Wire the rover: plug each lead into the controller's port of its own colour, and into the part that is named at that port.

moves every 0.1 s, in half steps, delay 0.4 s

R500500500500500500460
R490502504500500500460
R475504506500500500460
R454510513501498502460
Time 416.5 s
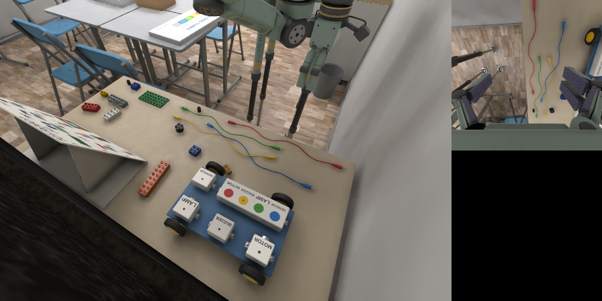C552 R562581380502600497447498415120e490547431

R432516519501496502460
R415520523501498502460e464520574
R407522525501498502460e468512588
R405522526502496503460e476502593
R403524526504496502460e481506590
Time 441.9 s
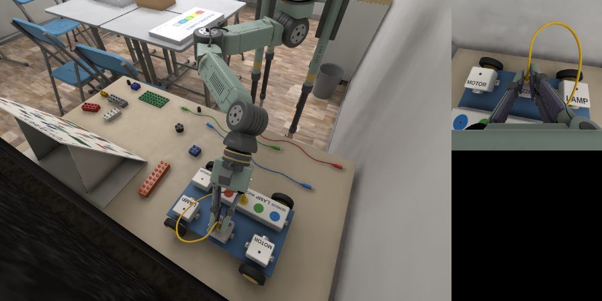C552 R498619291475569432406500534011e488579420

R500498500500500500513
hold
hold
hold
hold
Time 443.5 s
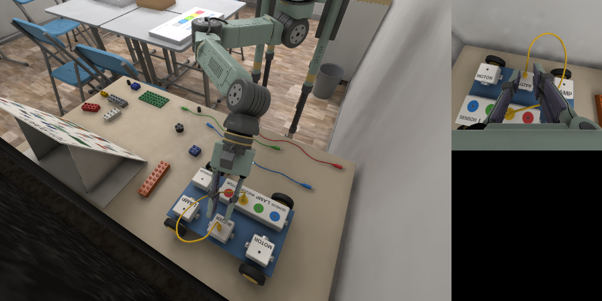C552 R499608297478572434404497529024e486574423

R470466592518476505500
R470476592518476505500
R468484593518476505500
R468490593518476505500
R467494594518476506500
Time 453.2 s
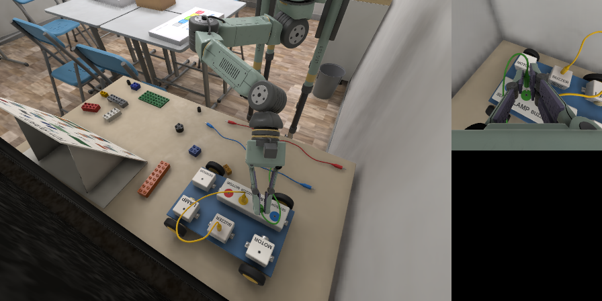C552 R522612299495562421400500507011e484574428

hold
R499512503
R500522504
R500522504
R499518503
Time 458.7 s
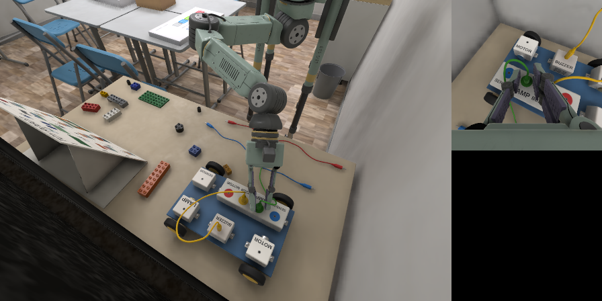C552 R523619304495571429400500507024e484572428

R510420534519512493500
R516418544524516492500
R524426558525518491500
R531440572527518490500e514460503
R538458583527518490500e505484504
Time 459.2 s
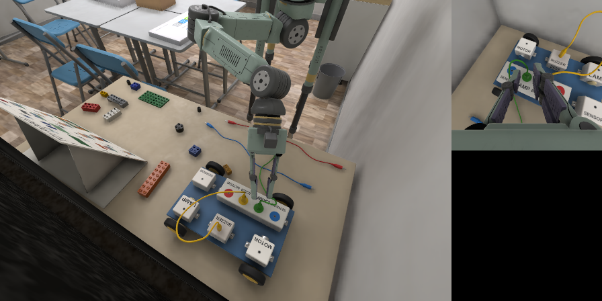C552 R523609309494573432401502510024e484566430

R542480589526518489500e500492504
R544502593527518490500e496510500
R543522591527518490500e493518497
R541542585527518490500
R537558578527518490500
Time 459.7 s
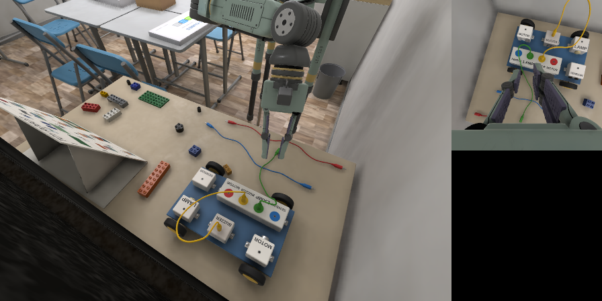C552 R530591326492587452404506527024e487554431

R534572573527518490500
R529580562526518489500
R525586551526518489500
R521592541527516490500
R518594533525516491500e499528484
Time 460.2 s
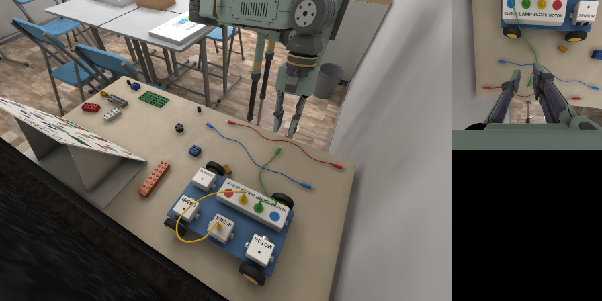C552 R542598350494597474410506544024e486556432

R513582525521514492500
R507558515515510493500
R503532505507506496500
R499512503
R499502503
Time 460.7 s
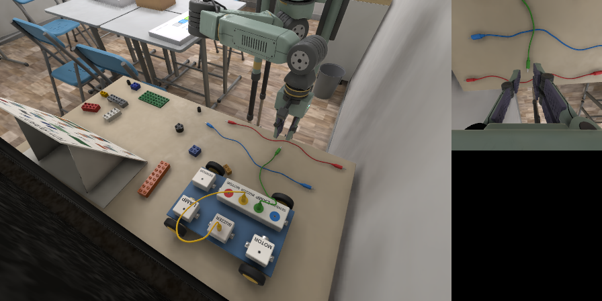C552 R548622363501600498419502559024e485564430

R500500500
hold
hold
R498508497502498499500
R495520492
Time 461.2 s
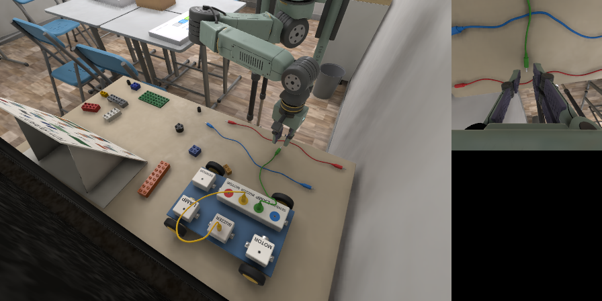C552 R549631366504600505422500563024e484568428

R489534486500496500500
R487542482500494500500
R490542485
R495536489500498500500
R496524493
R498512497
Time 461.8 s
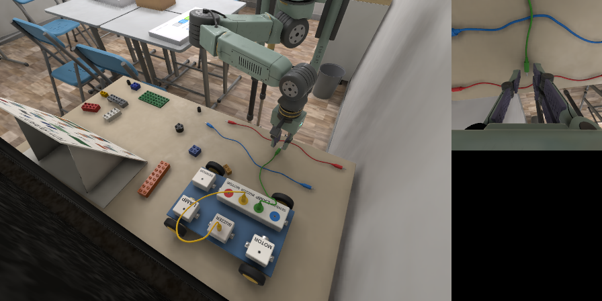C552 R548635364505600506421500562024e484570427

R500506500
hold
hold
R500504500500500500485
hold
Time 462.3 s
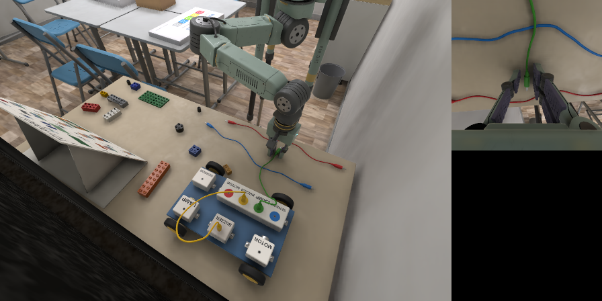C552 R546643361505600506420500560024e484574426

hold
hold
hold
hold
R502502499499500498497
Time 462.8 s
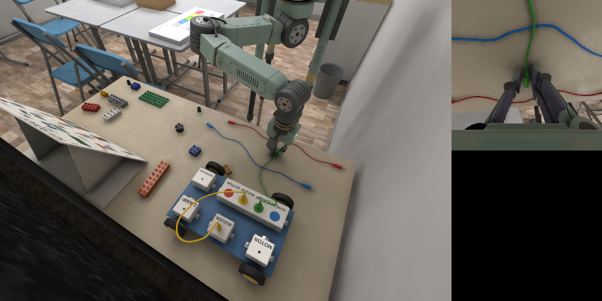C552 R546643361504600506420499560014e485574426

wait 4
R500494500500498500500
R500480500498498501500
R498452497492496503500
R494426494486494504500
R490408492483492506500
R485398488484492508500
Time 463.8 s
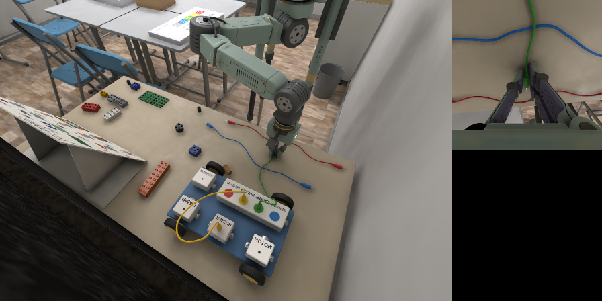C552 R546643361504600506420500560011e485574426

R479396482482492509500
R475398478482492509500e504460521
R468404471482490509500
R461406463481490507500
R453412459481492507500
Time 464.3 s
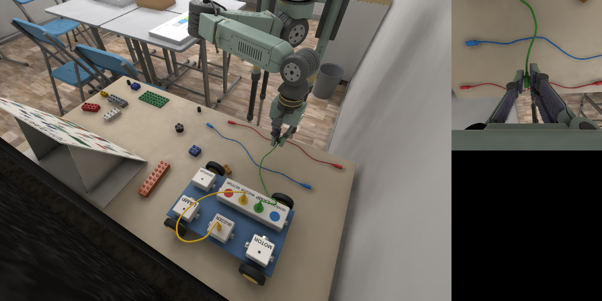C552 R544622359499600494416503555011e484563431

R448420455482492509500
R439430448482492509500
R431438442481492507500
R429454439481492507500
R424464435480492510500
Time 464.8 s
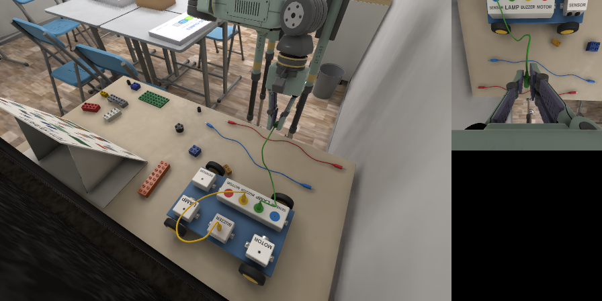C552 R534596351493597476412505547011e485553437

R423478433480490510500
R422490431479490508500
R419504431479492508500
R419518431480492510500
R423532433479492508500
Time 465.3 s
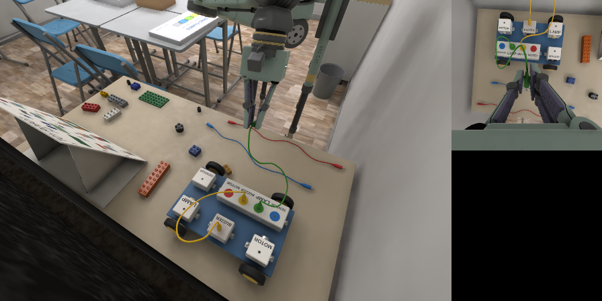C552 R516580335489590459408506539011e485552438

R427544437479492508500
R432558441479492508500
R439568444479492508500
R446578451481492507500
R456584459482492509500
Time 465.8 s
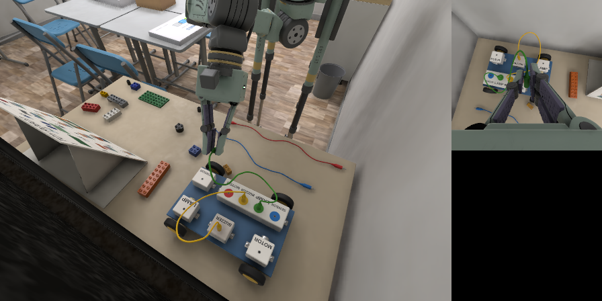C552 R494582316486581443405505530011e483560435

R466584469482492509500
R478574476484492505500
R487552487489496502500
R494532494494498501500
hold
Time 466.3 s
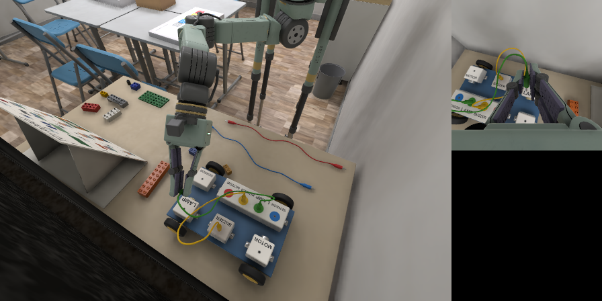C552 R477600302486569429402502521011e480576434

R502504499498500501500
hold
hold
R501512502
R502522503
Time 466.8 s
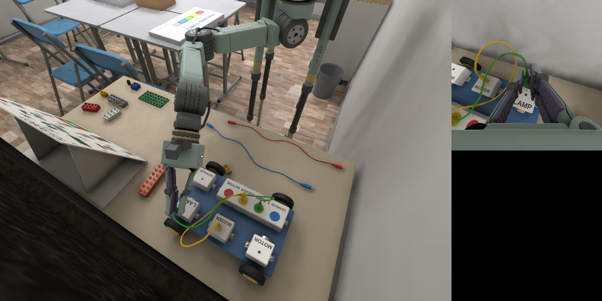C552 R473612299487562423402500517011e479586436

R502522503
R502518503
R500514504
R499508503
R500508504502500499500
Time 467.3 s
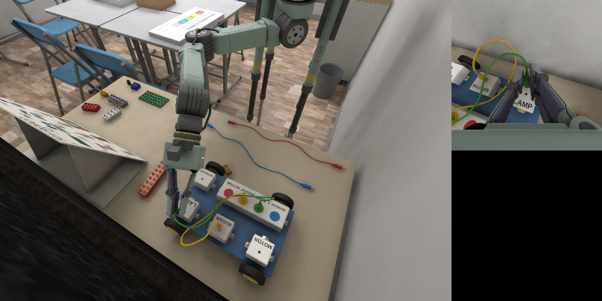C552 R474615299486561422402500518011e479588436

R500502504504500500500
R501500509507500500500
R503498512511500498500
R503498517512500497500
R503500517514500496500
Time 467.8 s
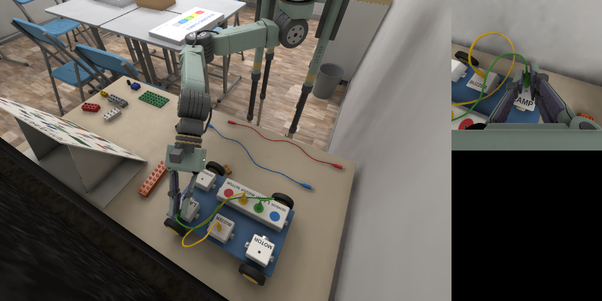C552 R474617300486561422402500517011e478589437

R504502514512500497500
R504506510509500499490
R501508506
R501512502504500500500
hold
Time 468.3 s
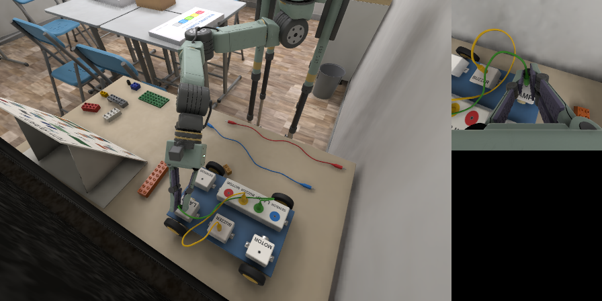C552 R475616303487568427402500517012e479586437

hold
hold
hold
R501516502
R500520500
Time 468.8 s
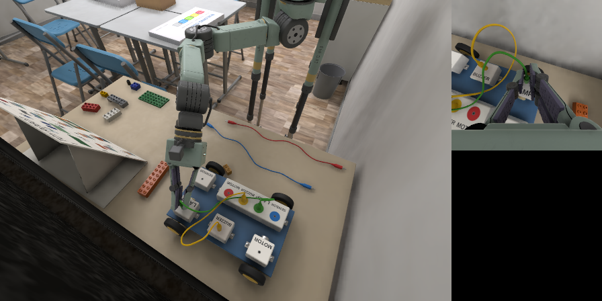C552 R475616304487570430402500517011e479585436

R500524500
R500524500
R500530500
R500534500
R500538500
R500540500
R500534500
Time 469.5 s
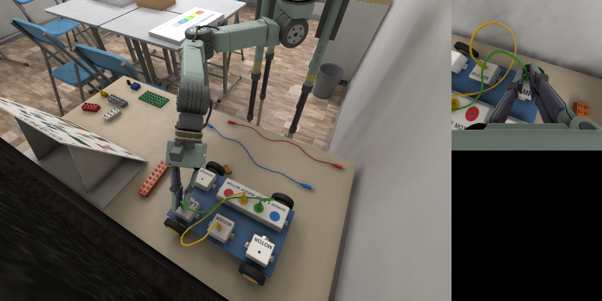C552 R475617304487570429402500517011e479585437

hold
hold
R500526500
R500516500
R500508500
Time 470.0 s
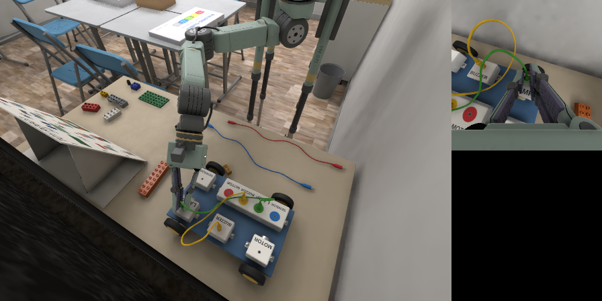C552 R475619304487569428402499517011e478587437

R500500500
hold
hold
R500500500500500500513
hold
hold
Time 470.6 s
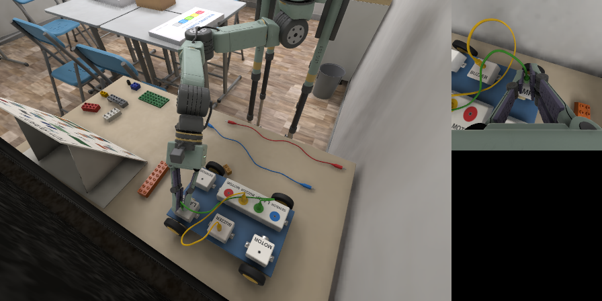C552 R475619304488570430402500517011e479586437

hold
hold
hold
R501496502
R503488508
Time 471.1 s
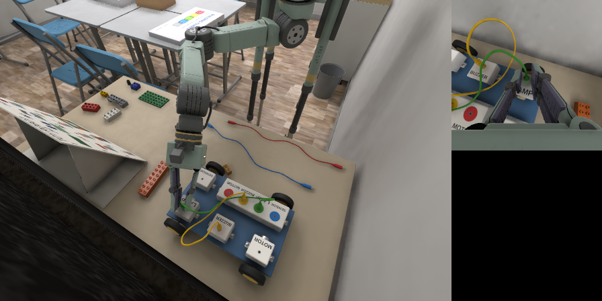C552 R475619304488570430402500517021e479586436

R502474515502498499500
R503456524506494501500
R504436533509488504500
R505422542515482505500
R508424554519478507500
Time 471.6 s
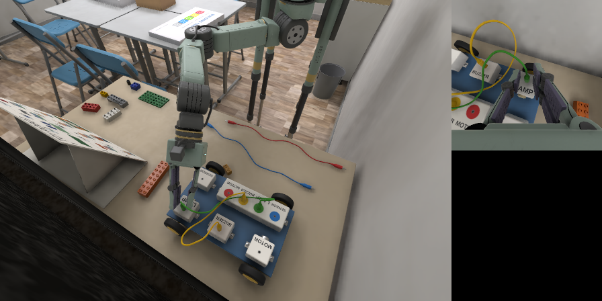C552 R475617305488571430401500517024e479585437

R509430570521476508500
R507444583521476508500
R509458593523476507500
R510472600523474507500
R512484601523474507500e493486554
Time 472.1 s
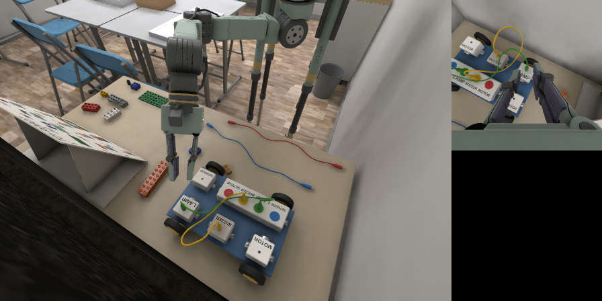C552 R477599317494578438400494502024e478574442

R508496603523476507500e493494554
R507506606523474507500
R510518607523474507500
R510526602523476507500
R509536601523476507500
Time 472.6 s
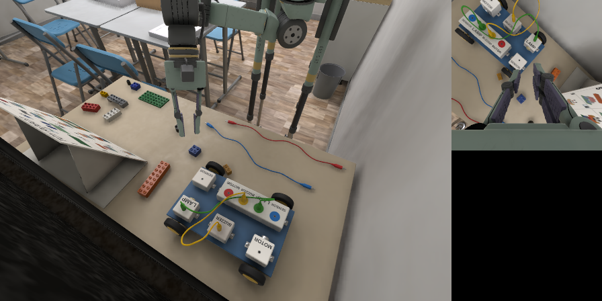C552 R479590343500589454403488478024e476565455

R507546597523474507500
R506556593523474507500
R508564585523476507500
R507574578523474507500
R505580568522474505500
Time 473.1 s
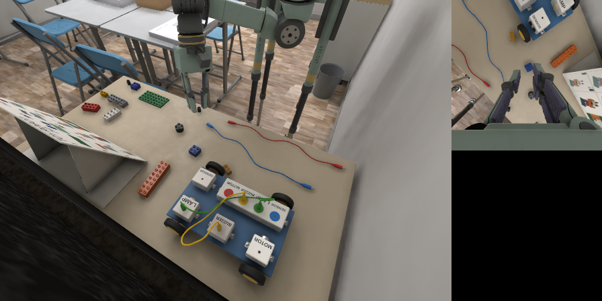C552 R482596371501596473412488454024e475565471

R504584559520476506500
R504586547521478508500
R502578534519480507500
R503556520512486504500
R502532511508492502500
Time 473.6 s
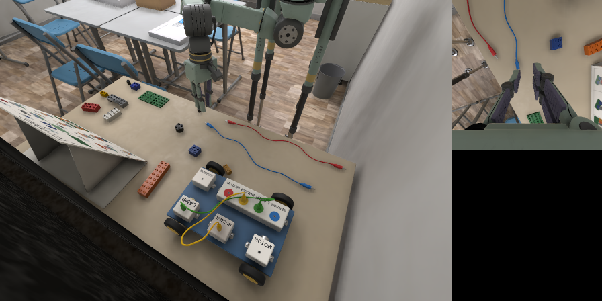C552 R483615392499600493427494432024e476571484

R500512504
hold
hold
hold
R504508495
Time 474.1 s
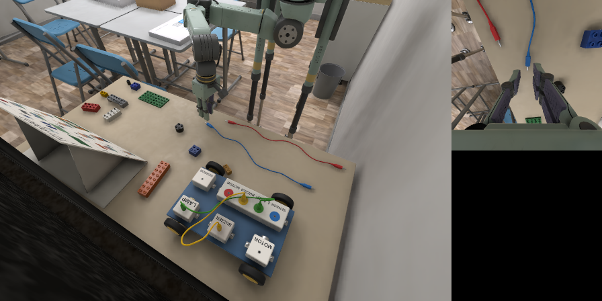C552 R484631399495600505437500422024e475576486

R508520490500502500500
R514534484498504501500
R517542482498506501500
R514540484500504500500
R510534489500502500500
R506524494500502500500
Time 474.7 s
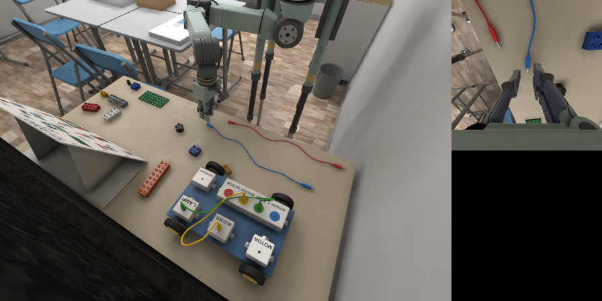C552 R485633398495600505436501423024e475577484

R503516498
hold
hold
hold
R500506500500500500485
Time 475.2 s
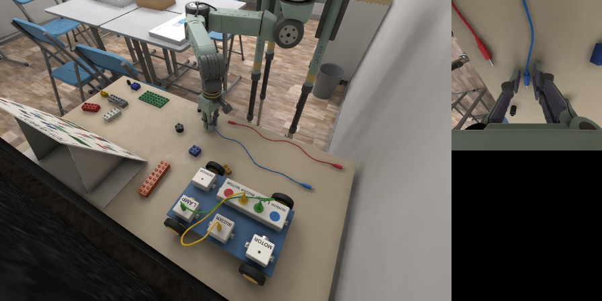C552 R488642395495600505434500425024e474581480

hold
hold
hold
hold
hold
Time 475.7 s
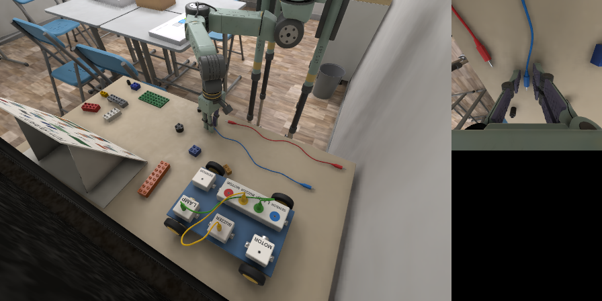C552 R488643395494600504434499425022e474581481

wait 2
R501496502501500497500
R503484501498504497500
R500458496491510496500
R500432493485514495500
R500412488480518494500e506486525
